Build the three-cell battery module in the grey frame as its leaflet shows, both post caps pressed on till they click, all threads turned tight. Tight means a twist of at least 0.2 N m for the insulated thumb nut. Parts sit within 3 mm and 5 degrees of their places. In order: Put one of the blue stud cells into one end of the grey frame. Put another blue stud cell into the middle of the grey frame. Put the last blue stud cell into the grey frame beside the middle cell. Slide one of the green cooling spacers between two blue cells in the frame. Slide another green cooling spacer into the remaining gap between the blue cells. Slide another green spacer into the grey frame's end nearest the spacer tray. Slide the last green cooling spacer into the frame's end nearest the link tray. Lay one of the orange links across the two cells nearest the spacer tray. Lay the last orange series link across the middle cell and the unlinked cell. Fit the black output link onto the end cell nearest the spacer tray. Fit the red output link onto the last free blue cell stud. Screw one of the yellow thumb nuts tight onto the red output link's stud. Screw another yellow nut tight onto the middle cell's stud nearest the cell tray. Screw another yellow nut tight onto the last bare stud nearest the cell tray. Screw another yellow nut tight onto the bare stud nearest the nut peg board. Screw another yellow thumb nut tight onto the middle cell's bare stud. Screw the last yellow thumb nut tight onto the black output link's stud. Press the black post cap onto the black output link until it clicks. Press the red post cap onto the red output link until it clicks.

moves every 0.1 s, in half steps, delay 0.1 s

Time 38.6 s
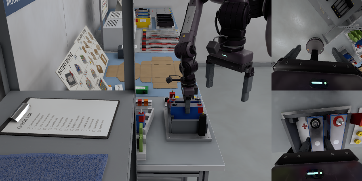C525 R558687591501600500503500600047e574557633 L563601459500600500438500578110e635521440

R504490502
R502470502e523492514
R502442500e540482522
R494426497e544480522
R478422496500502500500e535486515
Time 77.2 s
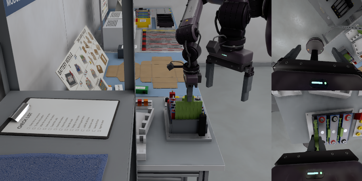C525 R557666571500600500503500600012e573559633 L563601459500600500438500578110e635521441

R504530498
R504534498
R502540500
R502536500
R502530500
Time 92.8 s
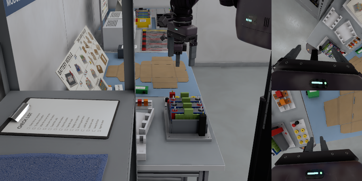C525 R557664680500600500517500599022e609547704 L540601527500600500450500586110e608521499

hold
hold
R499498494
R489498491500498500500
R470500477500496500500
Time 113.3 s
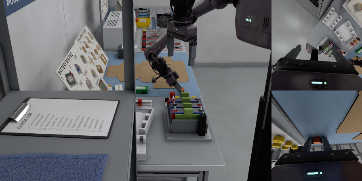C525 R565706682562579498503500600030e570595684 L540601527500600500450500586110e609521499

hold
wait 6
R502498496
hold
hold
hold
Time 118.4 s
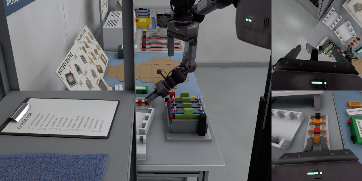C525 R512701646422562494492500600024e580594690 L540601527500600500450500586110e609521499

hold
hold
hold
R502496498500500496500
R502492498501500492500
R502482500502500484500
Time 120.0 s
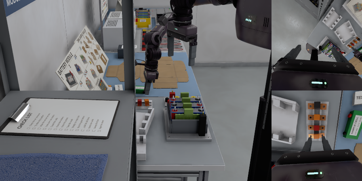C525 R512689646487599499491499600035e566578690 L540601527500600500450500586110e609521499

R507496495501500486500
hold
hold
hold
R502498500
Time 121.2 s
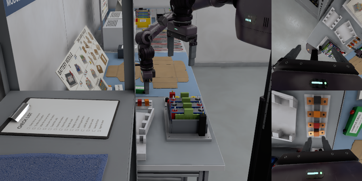C525 R512688646500600500491499600035e564584686 L540601527500600500450500586110e609521499

R502502498
R502508498498502500500
R504524500
R504542500
R502550498
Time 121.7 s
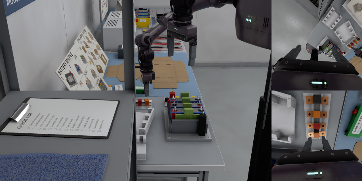C525 R512693646500600500492500600035e564586686 L540601527500600500450500586110e609521499

R502546498
R502532498
R504516500
R504504500
hold
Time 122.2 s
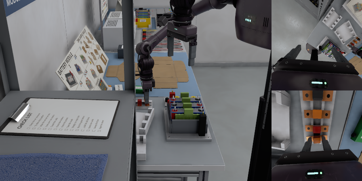C525 R512702646500600500492501600035e565593682 L539601527500600500450500586110e609521499

R504498500500500500479
hold
hold
hold
hold
hold
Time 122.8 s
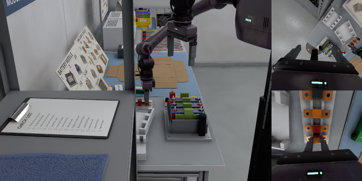C525 R512702646500600499492501600024e565593682 L540601527500600500450500586110e609521499

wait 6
R507492495
R510484485
R519464466502502500500
R532444443502504500500
R544420418500506500500
R552404401500506500500
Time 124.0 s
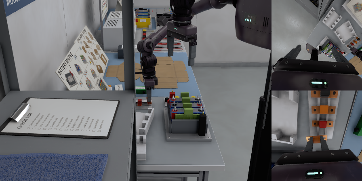C525 R518693636500600500494500600024e564590683 L539601527500600500450500586110e609521499

R557402393500506500500e474502477
R555412391500506500500e456496461
R552436397500506498500e449500449
R550456402500506498500e446500440
R552474405500506498500e442494432
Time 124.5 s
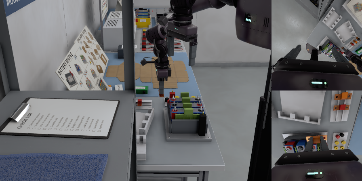C525 R531672610499600500500500600024e557589677 L540601527500600500450500586110e609521499

R549486406500506500500e443492422
R542496422500506500500e455496427
R532504443e469498445
R521506466500502500500e481496466
R511506487e492496483
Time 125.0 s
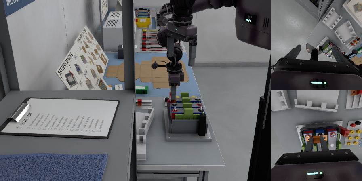C525 R542670586500600500505500600024e543587657 L540601527500600500450500586110e609521499

Re497498494
R502500500
hold
hold
hold
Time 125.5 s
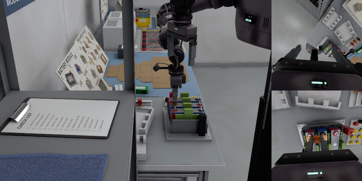C525 R543671586500600500505500600024e543587657 L539601527500600500450500586110e609521499

R502500498
R502504498e494492495
R502508500e492490495
R502510500e494492495
R502510500e496496496
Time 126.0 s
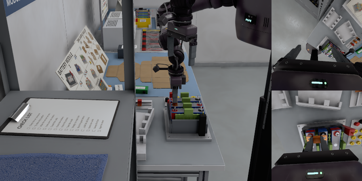C525 R543672585500600500505500600024e542586656 L540601527500600500450500586110e609521499

R502510498e496496496
R504512498e495494493
R502510498e495494493
R502508500
R504506500
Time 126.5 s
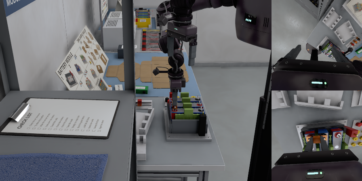C525 R543675585500600500505500600024e541584655 L540601527500600500450500586110e609521499

hold
hold
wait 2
R502500500500500500510
R502500500500500500504
R502498500
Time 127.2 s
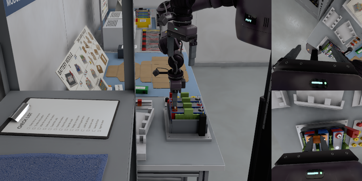C525 R543676585500600500505500600024e541584655 L540601527500600500450500586110e609521499

R502490500
R502480502e492484497
R495466510e489466505
R484460521e492458515
R465474545e503458534
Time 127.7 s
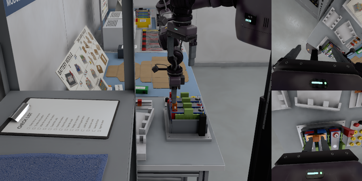C525 R541671587500600500505500600028e540580656 L539601527500600500450500586110e609521499

R445490569500500500507e517466554
R429496586
R420498597500498500500
R420500601
R420500599
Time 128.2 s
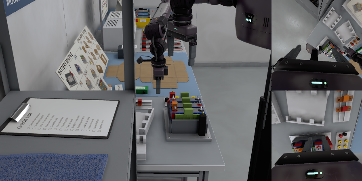C525 R523669609500600500504500600035e546571671 L539601527500600500450500586110e609521499

R418510598
R418526598
R422550597500498502500
R429568590
R445566571e479522468
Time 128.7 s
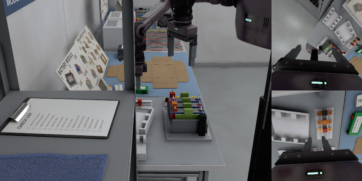C525 R500678637500600499504501600035e550570678 L540601527500600500450500586110e609521499

R463552547
R480528522
R497510508
hold
hold
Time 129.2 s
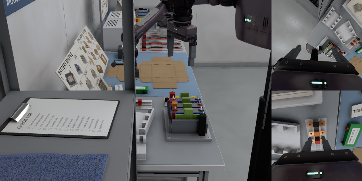C525 R492688646500600499503501600035e547574672 L539601527500600500450500586110e609521498

R502498498
hold
hold
hold
R504502498
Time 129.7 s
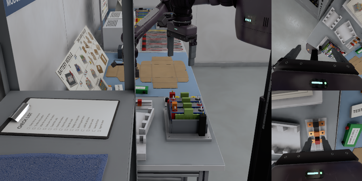C525 R492688646500600499504501600035e547574672 L539601527500600500450500586110e609521499

R504510498502498500500
R504526498
R502542500500500500500
R502550500
R504548498
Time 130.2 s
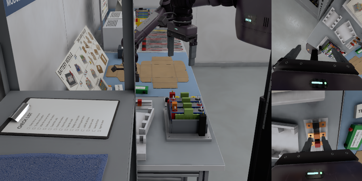C525 R492696646500600500503500600035e546577669 L540601527500600500450500586110e609521498

R504532498
R504514500
hold
R504498500
R502498500500500500479
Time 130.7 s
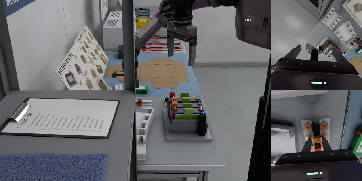C525 R492702646500600500503500600035e545582665 L540601527500600500450500586110e609521498

hold
hold
hold
hold
hold
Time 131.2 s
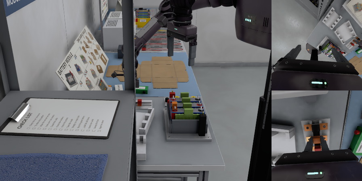C525 R492702646500600500503500600024e545582665 L539601527500600500450500586110e609521498

hold
hold
R504492498
R506482497
R519460490
R536438479
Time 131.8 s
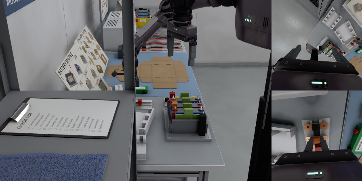C525 R492700645500600500503500600024e545581666 L539601527500600500450500586110e609521498

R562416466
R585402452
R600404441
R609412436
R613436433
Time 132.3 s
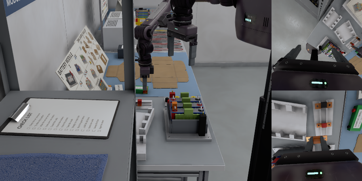C525 R513676633499600500503500600024e553569681 L540601527500600500450500586110e609521498

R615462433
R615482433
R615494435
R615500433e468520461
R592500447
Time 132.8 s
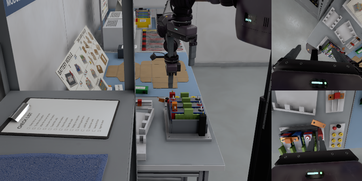C525 R544669615500600500503500600014e554568683 L539601527500600500450500586110e609521499

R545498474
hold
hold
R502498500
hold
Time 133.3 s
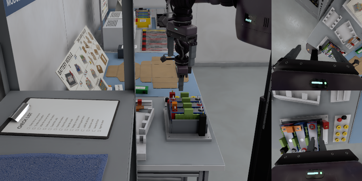C525 R553669610500600500503500600014e551571678 L539601527500600500450500586110e609521499

hold
R498498500
R487498505500498502500
R462500516500494502500
R435500528500490500517
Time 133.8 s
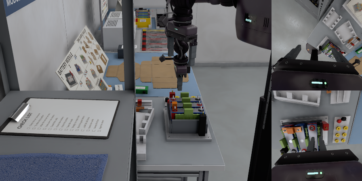C525 R548669612499600500501500600014e552570679 L540601527500600500450500586110e609521499

R408500535500486500500
R391504542500482500500
R385522543500482500500
R383540543500482500500
R387562543500482500500
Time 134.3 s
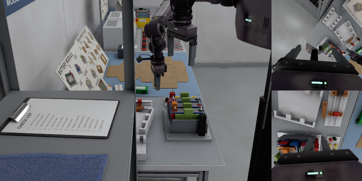C525 R521673622500600500487500599031e552568681 L540601527500600500450500586110e609521499

R396576540500484502500
R421568530500486502500
R448550521500490502500e472522453
R475528512e483512470
R492508503
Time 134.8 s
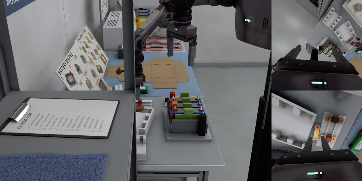C525 R498690631501600499474501597031e545576669 L539601527500600500450500586110e609521498

hold
hold
hold
hold
hold
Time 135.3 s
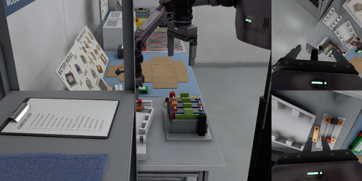C525 R498690631500600499474501597031e545576669 L540601527500600500450500586110e609521499

R504498498502504498540
R504498498502512496540
R504498496501528492540
R504502498501548486540
R504504498500566480540
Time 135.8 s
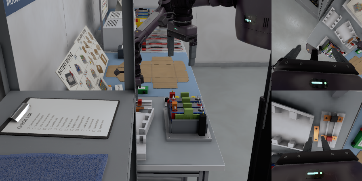C525 R498691631505600500490500600035e544577667 L540601527500600500450500586110e609521499

R504502498496580476540
R506502499493584473533
R506502499488586475500
R508502499484586478500
R508502499482584482500
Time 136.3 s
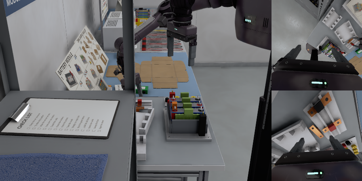C525 R498692630523596481564500577089e543583660 L539601527500600500450500586110e609521499

R508504499477584486500
R508504499477582490500
R506500499479572492500
R504498498480558496500
R502498496488536501500
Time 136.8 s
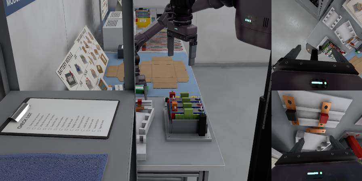C525 R499693630505585448600499508089e556587677 L540601527500600500450500586110e609521499

R502498496494518501500
hold
hold
hold
hold
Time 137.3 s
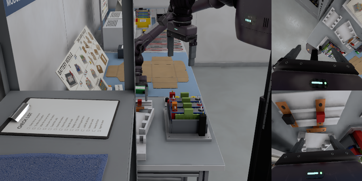C525 R499694630500584445600500500089e558587680 L539601527500600500450500586110e609521499

hold
hold
R504504500
R504512500
R504524500500502500500
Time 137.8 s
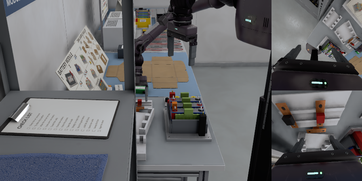C525 R499695630500584446600500500089e558587680 L540601527500600500450500586110e609521499

R504534500
R504536498
R502530498
R504520498
R504512498
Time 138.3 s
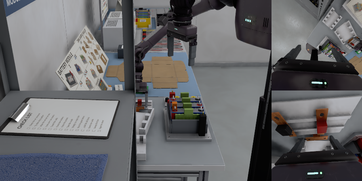C525 R499704630500584445600500499089e557593674 L539601527500600500450500586110e609521499

R504504500
hold
R504496500500500500479
hold
R502498498
hold
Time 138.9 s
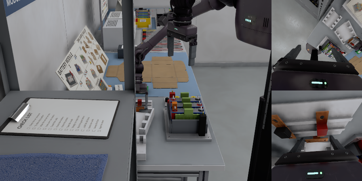C525 R499705630500584445600500499089e557595673 L540601527500600500450500586110e609521499

R504498498
hold
hold
hold
R504490500
R504480500502498500500
